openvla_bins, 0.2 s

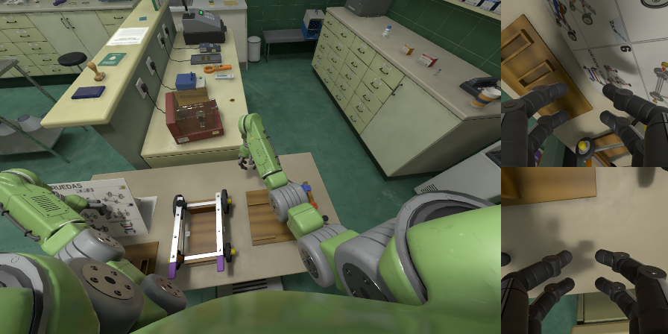R -4 -11 828, -2 58 82, -100 4 -5, 25, tips 18 -21 146, 18 20 146, -18 20 146, -18 -20 147. L -562 201 615, 14 60 79, 42 -76 50, 38, tips 18 27 146, 18 -27 146, -18 -27 146, -18 27 147. Base. Head -8 56. Camera 791, 0 -56 -83

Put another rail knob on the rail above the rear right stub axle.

153 123 150 130 113 103 51 128 128 128 128 128 128 128 128 128 128 128 128 128 128 128 128 128 128 79 128 128 128 128 128 128 128 128 128 128 128 128 128 128 128 128 128
